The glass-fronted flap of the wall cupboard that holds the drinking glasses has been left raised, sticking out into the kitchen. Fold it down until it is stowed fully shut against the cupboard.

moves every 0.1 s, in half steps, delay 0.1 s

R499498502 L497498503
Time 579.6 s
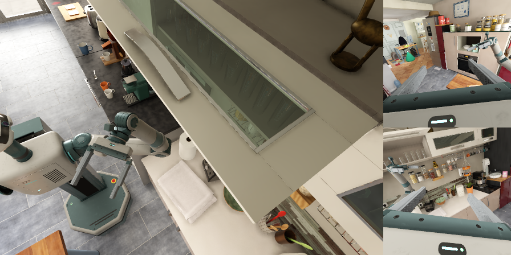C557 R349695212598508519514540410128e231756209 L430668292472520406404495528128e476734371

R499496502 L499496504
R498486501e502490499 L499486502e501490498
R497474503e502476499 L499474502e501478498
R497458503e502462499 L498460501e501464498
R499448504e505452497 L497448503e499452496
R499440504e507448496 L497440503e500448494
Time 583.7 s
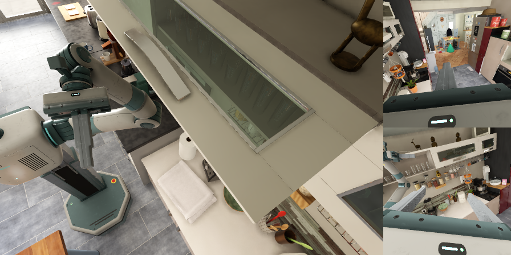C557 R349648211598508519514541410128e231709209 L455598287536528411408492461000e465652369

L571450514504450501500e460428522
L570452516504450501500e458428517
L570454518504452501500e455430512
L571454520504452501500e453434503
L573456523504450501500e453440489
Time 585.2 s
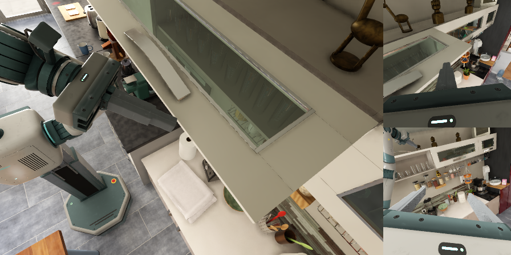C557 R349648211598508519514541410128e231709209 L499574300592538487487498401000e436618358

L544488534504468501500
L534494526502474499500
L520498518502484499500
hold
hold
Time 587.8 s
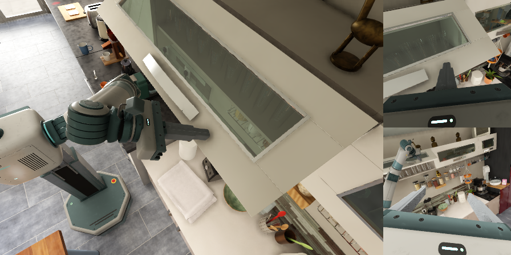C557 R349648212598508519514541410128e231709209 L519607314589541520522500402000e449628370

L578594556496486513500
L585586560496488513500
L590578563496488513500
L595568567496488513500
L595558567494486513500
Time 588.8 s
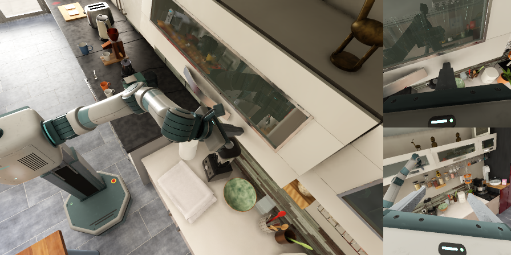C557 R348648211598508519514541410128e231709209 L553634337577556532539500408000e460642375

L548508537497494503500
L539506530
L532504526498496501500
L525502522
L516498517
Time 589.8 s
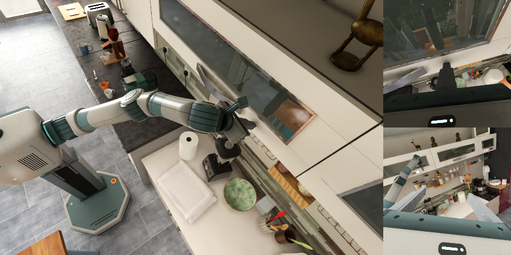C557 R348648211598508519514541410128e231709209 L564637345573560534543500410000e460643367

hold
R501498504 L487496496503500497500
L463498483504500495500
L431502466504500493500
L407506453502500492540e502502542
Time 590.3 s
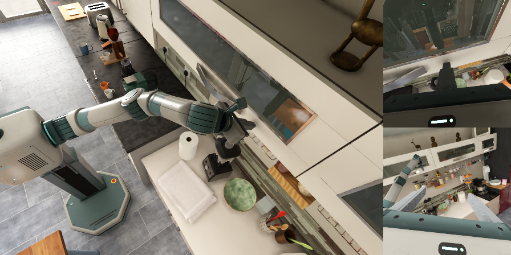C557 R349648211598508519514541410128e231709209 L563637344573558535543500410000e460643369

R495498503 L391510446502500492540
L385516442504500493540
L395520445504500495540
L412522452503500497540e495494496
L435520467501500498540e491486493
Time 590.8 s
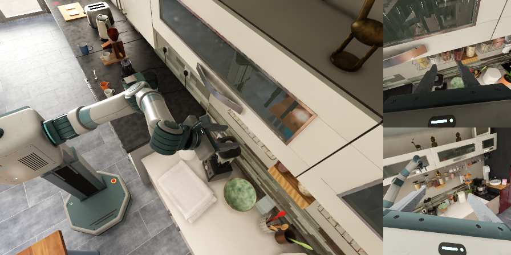C557 R348648212598508519514540410128e231709209 L540640331577552536543500409087e461644378

L456514479501500498540e490484493
R499498504 L474508490500500500512
hold
R497498503 L493500502
hold
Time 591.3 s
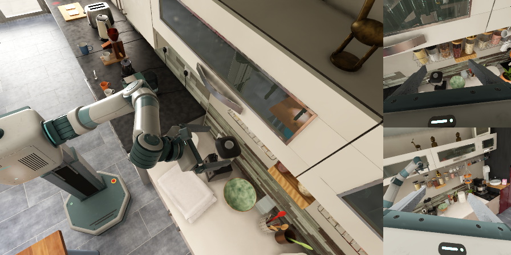C557 R349648212598508519514540410128e231709209 L533643327578551537542500409128e459642378

hold
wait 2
L498496501
hold
L498496501
hold
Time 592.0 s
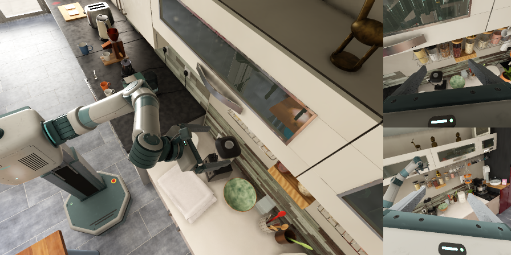C557 R349648212598508519514540410128e231709209 L533642327578551537542500409128e459642378

L497498503
hold
hold
hold
hold
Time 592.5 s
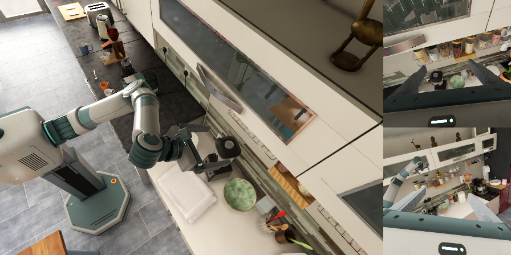C557 R349648212598508519514541410128e231709209 L533642327578551537542500409128e459642378

hold
hold
hold
hold
hold
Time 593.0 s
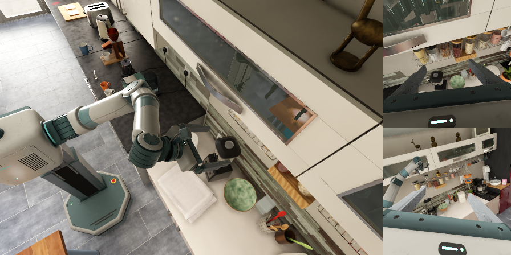C557 R349648212598508519514541410128e231709209 L533642327578551537542500409128e459642378

done
